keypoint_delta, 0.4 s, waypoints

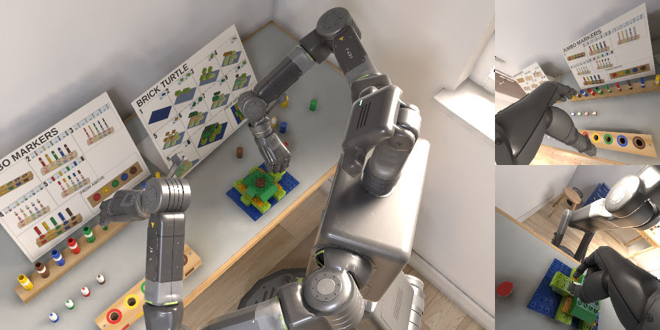R 136 1373 863, 0 100 -2, 67 -1 -74, 3, tips 15 33 124, 16 60 125, 6 44 72, -10 40 65, -21 39 58. L -213 1119 556, 0 100 0, 95 0 -32, 96, tips 15 12 123, 21 -106 124, 4 -106 125, -13 -107 122, -28 -104 102. Base. Camera 1455, 3 85 53, 100 -4 0

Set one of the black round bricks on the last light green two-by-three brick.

R506491503499500517518500505t500492500i499508500m500500502r500500501l500500501 L500500500 B500500500
